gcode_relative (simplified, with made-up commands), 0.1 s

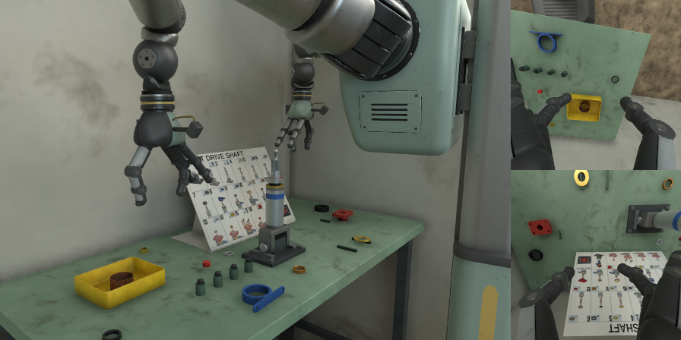R 440 -384 291, 0 1 -100, 10 99 1, 65, tips 0 -42 145, 23 103 129, 0 41 146, -23 103 129. L 415 279 265, -1 -1 -100, 9 100 -1, 74, tips 0 47 145, 23 -103 129, 0 -45 147, -23 -100 132. Base. Camera -104 810 423, 51 -85 -16, -86 -51 0

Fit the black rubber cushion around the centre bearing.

T1 G91 G1 X2.2 Y-19.0 Z-13.6 A0.0 B0.0 C0.8 S65.7
T2 G91 G1 X0.1 Y-0.3 Z0.1 A0.0 B0.0 C0.0 S74.8
